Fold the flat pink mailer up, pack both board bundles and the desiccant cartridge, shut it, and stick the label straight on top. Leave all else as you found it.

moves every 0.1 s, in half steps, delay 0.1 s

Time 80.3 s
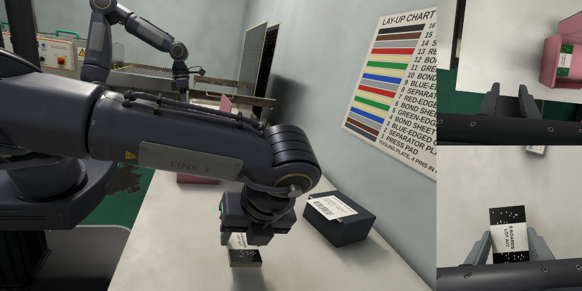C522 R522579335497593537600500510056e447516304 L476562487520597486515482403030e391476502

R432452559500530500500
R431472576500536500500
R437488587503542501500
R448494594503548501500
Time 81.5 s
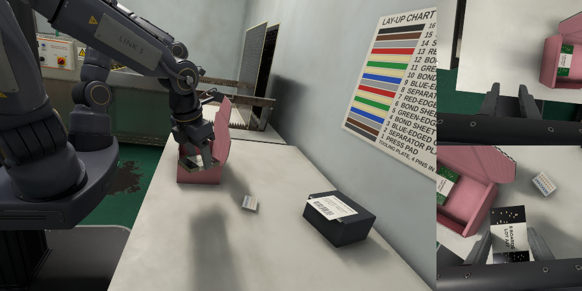C522 R499568389529593522561500421056e427481330 L476562487520597486515482403030e391476502

R494500594502554499500e579510545
R494502600502554499500e590516560
R492508597502544499500
R491518585502526499500
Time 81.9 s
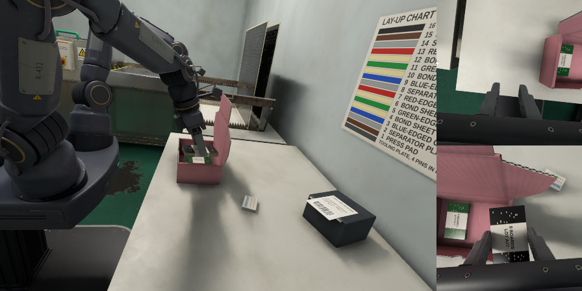C522 R498569409536593509526500404056e443483340 L476562487520597486515482403030e391476502

R491518559502512499500
R494508527
hold
R497498499
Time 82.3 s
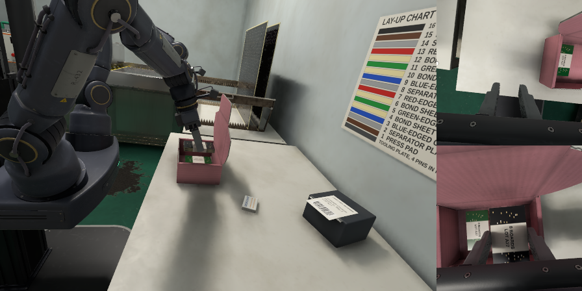C522 R497572422537593505514500401056e453485351 L476562488520597485515482403030e391476502

hold
R504510499
R515532500
R517550501
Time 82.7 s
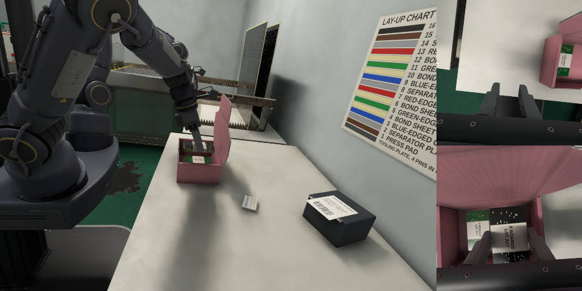C522 R497573422537593506514500401056e454486351 L475562487520597485515482403030e391476502

R511560501
R502560499e534526515
R497556499
R497550499
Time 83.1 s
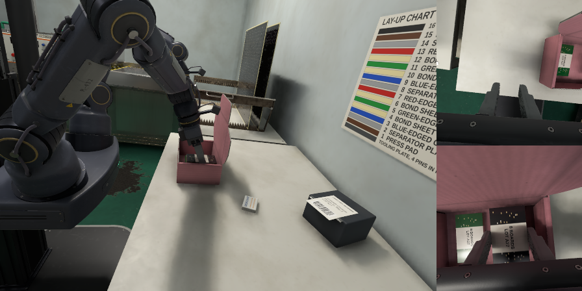C522 R500586422537593505514500401056e461490355 L476562487520597485515482403030e391476502

R497540499
R498526501500500500510
R497512499500500500509
hold
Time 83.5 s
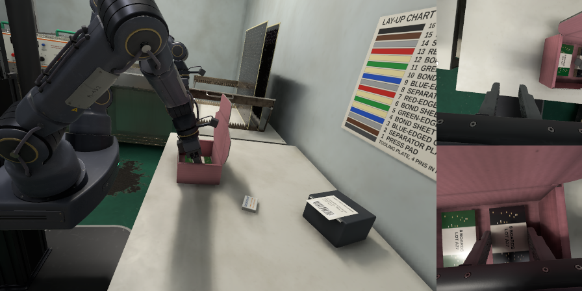C522 R500595422537593505514500401056e465494357 L476562487520597485515482403030e391476502

hold
hold
hold
hold
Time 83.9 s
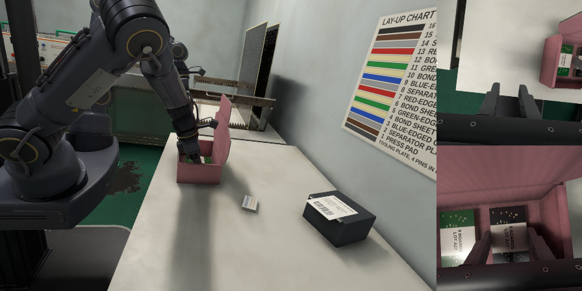C522 R500595422537593505514500401058e465494357 L476562487520597485515482403030e391476502

hold
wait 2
R498454501
R499408496500500500503
R497392482500492500500
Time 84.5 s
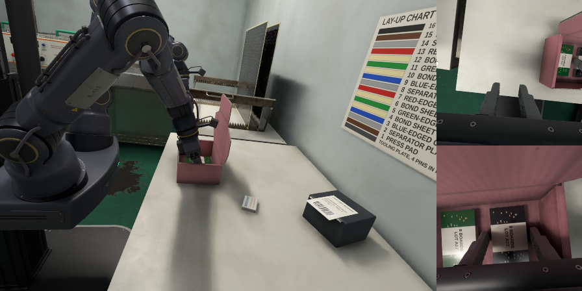C522 R500592422537593505514500401065e464493357 L476563487520597485515482403030e391476502

R498404465500478500500e438470435
R495434437500462500500e431478419
R494458412500448500500e416482411
R491478402500442500500e410486419
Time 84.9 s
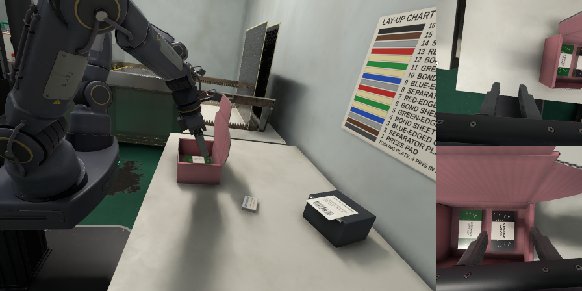C522 R500572415536593511529500404068e450485343 L476562488520597485515482403030e391476502

R492488406500442500500e419494435
R497492409499442498500e433502446
R502492413499442498500
R527494425498442501500
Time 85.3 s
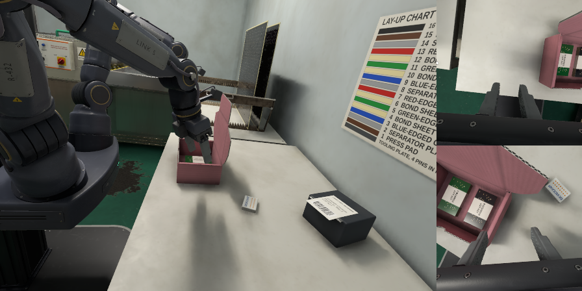C522 R498569395528592525566501425068e432483328 L476562487520597485515482403030e391476502

R561498446498444501500
R588502475500454500500
R597504497500466500500
R598514511497474499500
